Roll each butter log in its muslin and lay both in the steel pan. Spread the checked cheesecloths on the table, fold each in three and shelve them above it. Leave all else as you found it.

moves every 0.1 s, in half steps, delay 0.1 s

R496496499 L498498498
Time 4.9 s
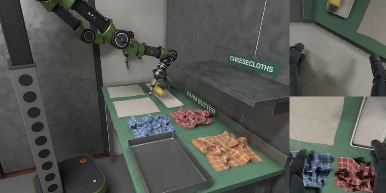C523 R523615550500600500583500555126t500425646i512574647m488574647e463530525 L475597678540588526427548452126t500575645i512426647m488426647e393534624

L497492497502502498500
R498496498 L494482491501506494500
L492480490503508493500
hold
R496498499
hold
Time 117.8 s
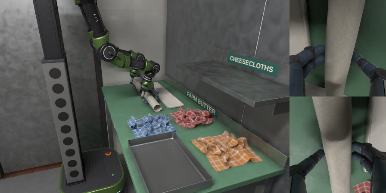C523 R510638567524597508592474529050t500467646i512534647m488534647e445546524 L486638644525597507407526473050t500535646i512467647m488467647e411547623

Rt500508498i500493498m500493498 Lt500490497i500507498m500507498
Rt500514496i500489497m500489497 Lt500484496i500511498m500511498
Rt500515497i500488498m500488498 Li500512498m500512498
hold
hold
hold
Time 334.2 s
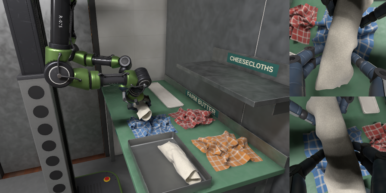C523 R493617491525579556593463510049t500469644i512534646m488537647e417549431 L486617513554579470420537453048t500531645i512466647m488467647e386550545

R499504420 L497502421
R499506433 L497502431
R499504449 L498502447
R497504470 L497502468
hold
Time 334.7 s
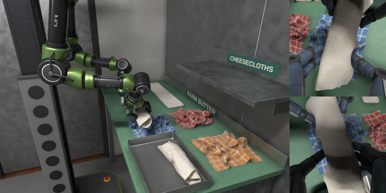C523 R493618476525579556593463510049t500469644i512534646m488537647e412548436 L486618497554579470420537452048t500532645i512466647m488467647e389550548

hold
R498500500
hold
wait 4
B500499500
B500498500
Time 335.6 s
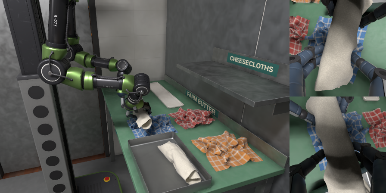C523 R493618474525579556593463510049t500469644i512534646m488537647e411548437 L486618495554579470420537453048t500532645i512466647m488467647e390550548

B500497500
B500496500
B500494500
B500493500
B500492500
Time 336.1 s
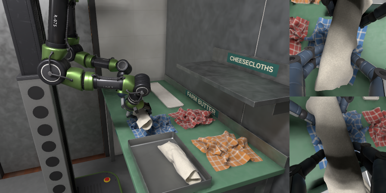C523 R493618472525579556593463510049t500469644i512534646m488537647e412548435 L486618494554579470420537453048t500532645i512466647m488467647e390550547

B500492500
B500491500
B500490500
B500489500
B500489500
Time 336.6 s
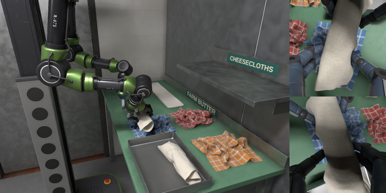C523 R495618468525579556593463510049t500469644i512534646m488537647e413548431 L488618489554579470420537453048t500532645i512466647m488467647e392550542

B500489500
B500490500
B500490500
B499490499
B499490499
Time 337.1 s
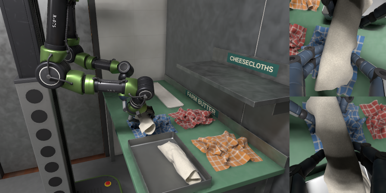C523 R497618462525579556593464510049t500469644i512534646m488537647e415548425 L490618484554579470420537453048t500532645i512466647m488467647e394550537

B500490500
B500491500
B500492500
B500494500
B500495500
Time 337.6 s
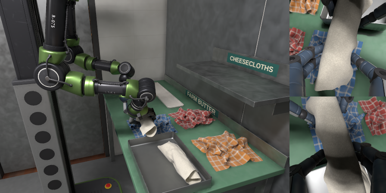C523 R498618457526579556593464509049t500469644i512534646m488537647e416548421 L491618479554579470420537453048t500532645i512466647m488467647e395550532

B500496500
B500497500
B500498500
hold
B500499500
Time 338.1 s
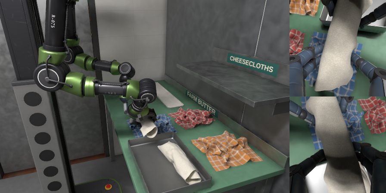C523 R499618456526579556593464509049t500469644i512534646m488537647e417548419 L491618477554579470420537453048t500532645i512466647m488467647e396550530

B500498500
B500496500
B500494500
B500493500
B500492500
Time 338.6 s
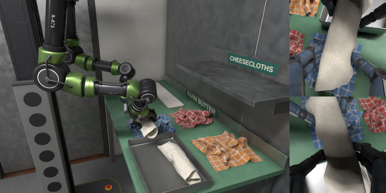C523 R499618455526579556593463509049t500469644i512534646m488537647e417548417 L492618476554578469420537453048t500532645i512466647m488467647e396550529

B500492500
B500491500
B500490500
B500489500
B500489500
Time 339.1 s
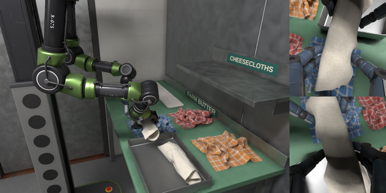C523 R500618450526579556593463509049t500469644i512534646m488537647e419548413 L493618472554579470420537453048t500532645i512466647m488467647e397550525

B500489500
B500490500
B500490500
B500490500
B500491500
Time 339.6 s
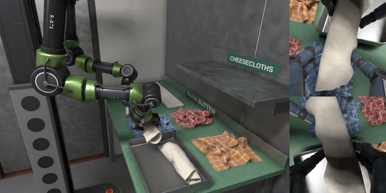C523 R502618445526579556593464509049t500469644i512534646m488537647e421548408 L495618466554579470420537453048t500532645i512466647m488467647e399550519

B500492500
B500493500
B500494500
B499495500
hold
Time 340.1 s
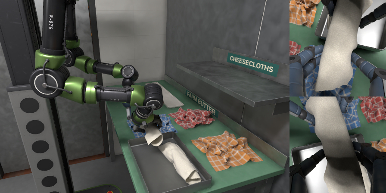C523 R504618441526579556593464509049t500469644i512534646m488537647e422548404 L496618462554579470420537453048t500532645i512466647m488467647e401550515

B500498500
hold
B500499500
B500498500
B500496500
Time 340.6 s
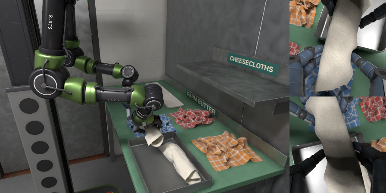C523 R504618440526579556593463509049t500469644i512534646m488537647e422548403 L497618461554579470420537453048t500532645i512466647m488467647e401550514

B500494500
B500493500
B500492500
B500492500
B500491499
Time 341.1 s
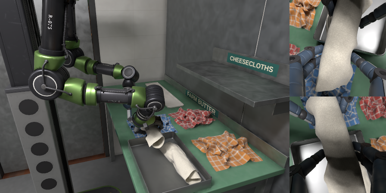C523 R505618437526579556593463509049t500469644i512534646m488537647e423548400 L497618458554579470420537453048t500532645i512466647m488467647e402550511

B500490499
B500489500
B500489500
B500489500
B500490500
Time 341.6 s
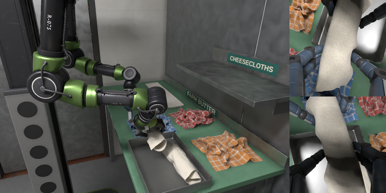C523 R506618432526579556593463509049t500469644i512534646m488537647e425548395 L499618453554579470420537453048t500532645i512466647m488467647e403550506

B500490500
B500490500
B500491500
B499492500
B499493500
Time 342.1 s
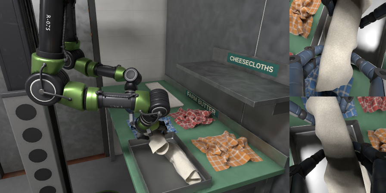C523 R508618427526579556593464509049t500469644i512534646m488537647e426548390 L501618448554579470420537453048t500532645i512466647m488467647e405550501

B500494500
B501495500
hold
B500498500
hold
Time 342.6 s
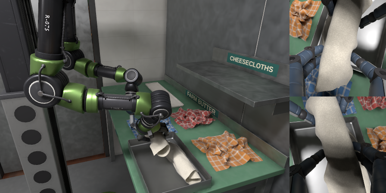C523 R509618424526579556593463509049t500469644i512534646m488537647e427548387 L502618445554579470420537453048t500532645i512466647m488467646e406550499

B500499500
B500498500
B500496500
B500494500
B500493500
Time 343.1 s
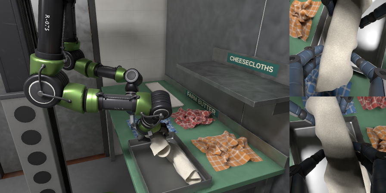C523 R509618423526579556593463509049t500469644i512534646m488537647e427548386 L502618445554578469420537453048t500532645i512466647m488467646e406550498

B500492500
B499492500
B499491500
R498498500 B500490500
B500489500
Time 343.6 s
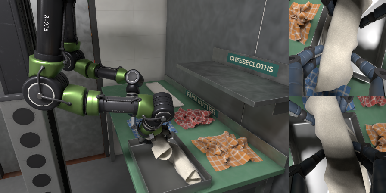C523 R510618419526579556593464509049t500469644i512534646m488537647e428548382 L503618440554579470420537453048t500532645i512466647m488467646e407550494

B500489500
B500489500
B500489500
B500490500
B500491500
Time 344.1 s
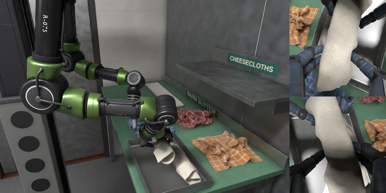C523 R512618413526579556593464509049t500469644i512534646m488537647e430548377 L505618435554579470420537453048t500532645i512466647m488467646e409550488

B500491499
B500492499
B500493500
B500494500
B500495500
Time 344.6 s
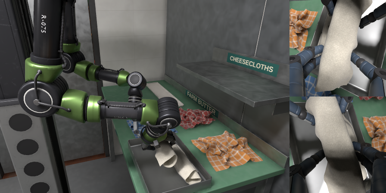C523 R513618409526579556593464509049t500469644i512534646m488537647e432548373 L506618431554579470420537453048t500532645i512466647m488467646e410550484

B500497500
B500498500
B500497500
B500493500
B500489500
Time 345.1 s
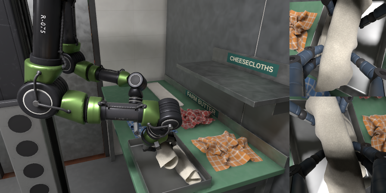C523 R514618407526579556593463509049t500469644i512534646m488537647e432548371 L507618429554578469420537453048t500532645i512466647m488467646e411550482

B500491500
hold
hold
L497498505498496498500
hold
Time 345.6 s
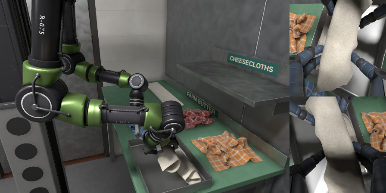C523 R515618403526579556593464509049t500469644i512534646m488537647e433548368 L508618425554579470420537453048t500532645i512466647m488467646e412550479

hold
L500498498
hold
hold
L498498500498498500500
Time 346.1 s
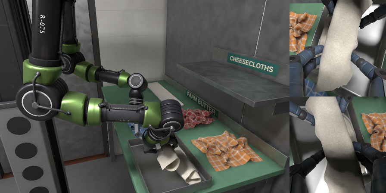C523 R515618405526579556593463509049t500469644i512534647m488537647e433548368 L508618426554578470420537452048t500532645i512466647m488467646e412550480

hold
hold
L498498500
R498498498500500500500
hold
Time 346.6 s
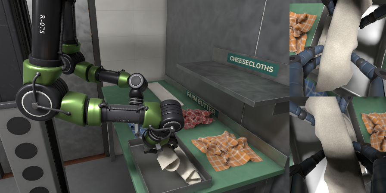C523 R515618405526579556593464509050t500469644i512534647m488537647e433548368 L508618426554578469420536452048t500532645i512466647m488467646e412550479

hold
R498498500
hold
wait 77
R498506498500500500500 L500506500498500500500
R500514498500500502500 L500512498498500502500
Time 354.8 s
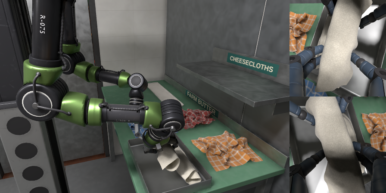C523 R515618405525579556593464509050t500469644i512534647m488537647e433548368 L508618426554578469420536452048t500532645i512466647m488467646e412550479

R499526496499498504500 L502524498497502505500
R501534496498496509500 L501530496497502507500
R501538496498496509500 L501536496496504509500
R499540496498496509500 L500538498496504509500
R497540497498496509500 L500540498496504509500
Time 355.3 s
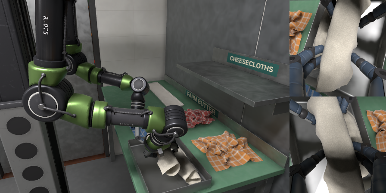C523 R515623404521581555594468511049t500469644i512534646m488537647e437549368 L508623425550580467418533453048t500532645i512466647m488468646e415551478

R495540497498496509500 L498540498498504509500
R493540497496494509500 L493540497498504509500
R491538498496494509500 L491538498498506509500
R489538496496494509500 L489538498496506509500
R487534497497494507500 L487536497498506509500
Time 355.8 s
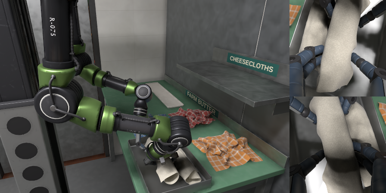C523 R514632403514583555595474515049t500469644i512534646m488536647e443550369 L507632425544582464414526455048t500532645i512466647m488468646e421551476

R485528495497494507500 L485528495498506509500
R485520495 L483520496
R489510496 L487510497
hold
hold
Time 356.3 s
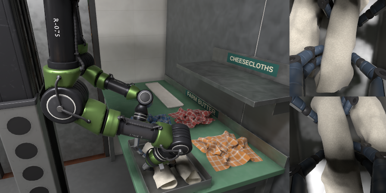C523 R512638402508584554596479518049t500468644i512534646m488536647e446551369 L505638424539584461412521457047t500532645i512466647m488468646e424551475

L498498500500504500500
L498498500
hold
hold
hold
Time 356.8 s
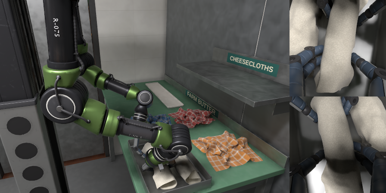C523 R512638402508584554596479518049t500468644i512534646m488536647e446551369 L505638424538584461411521458047t500532645i512466647m488469646e424551475

hold
R498500500t500518496i500485497m500484497 L498500500502500500500t500482495i500516496m500514497
Rt500508499i500493499m500492499 Lt500492498i500508498m500506499
Rt500494501i500504500m500502500 Lt500505501i500496500m500494501
Rt500488501i500509500m500507500 Lt500512501i500491500m500489501
Rt500487501i500510500m500508500 Lt500513500i500490500m500487500
Rt500491500i500507500 Lt500509500i500493500m500492500
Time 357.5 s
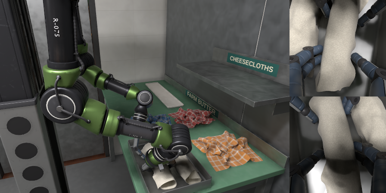C523 R512638402508584554596479518061t500461646i512539647m488539647e446551369 L505639424538584462412521459060t500539646i512461647m488462647e424551475

Rt500497500i500503500m500503500 Lt500503500i500497500
hold
Rt500501500
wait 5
R496500501 L496498501
hold
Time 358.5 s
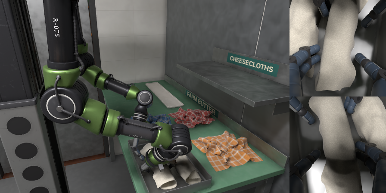C523 R512638402508584554596479519070t500456646i512543647m488543647e446551369 L505639424538584462411521459070t500544646i512457647m488457647e424551475

hold
R496498501 L498500500
hold
hold
hold
R498486500t500499500i500501500m500501500 L498486500t500501500i500499500
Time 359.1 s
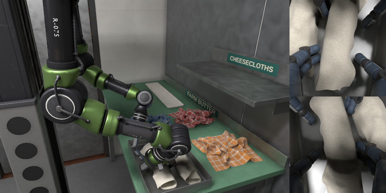C523 R511638402508584554596479519070t500456646i512543647m488543647e446550369 L504639424538584462411521459070t500544646i512457647m488457647e424551475

R500472500501502496500t500497500i500503500m500503500 L498472500502498498500t500503500i500497500m500497500
R500454498503504493500 L498452502501496494500
R501442496502506491500 L497442505502494491500
R500434492499506488500 L496434509508494490500
R504432489496508482500 L495432513514492489500
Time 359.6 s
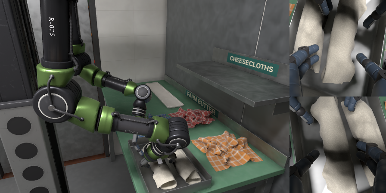C523 R512631402512583554596475516075t500453646i512546647m488546647e442550369 L505631425542583463413525457075t500547646i512454647m488454647e420551476

R504434481494508481500 L492432520518492488500
R507436476494508481500 L489436525518492488500
R506446474494506483500 L489448525514492491500
R505460478495506487500 L491460523510494492500
R503478485496504491500 L493478514507496494500
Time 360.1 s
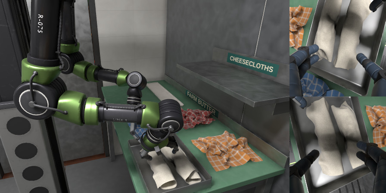C523 R513618398526583550592464512075t500453646i512546647m488546647e432547369 L503618429550583475418536456076t500547646i512454647m488454647e411550480

L497488507
L498496502502500500500
R500498500 L500500500
hold
hold
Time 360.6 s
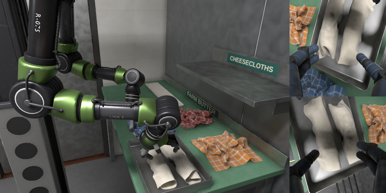C523 R514616396529583548591461512075t500453646i512546647m488546647e429547369 L503616431552583478419539456076t500547646i512454647m488454647e408550481

B500503500
B499513500
B498527500
B497540501
B496551501
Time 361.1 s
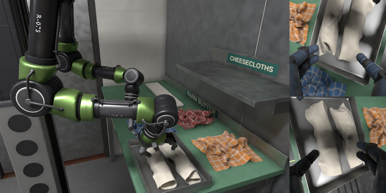C523 R512616402529582549591461511075t500453646i512546647m488546647e427547374 L501616436551583479419539456076t500547646i512454647m488454647e406550486

B496558501
B496560500
B496558501
B496552501
B497543501
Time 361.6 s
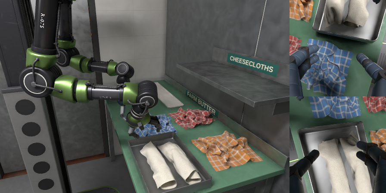C523 R500615432529583548591461512075t500453646i512546647m488546647e416547401 L488616466552583478419539455076t500547646i512454647m488454647e395550513

B497531500
B498518500
hold
hold
hold
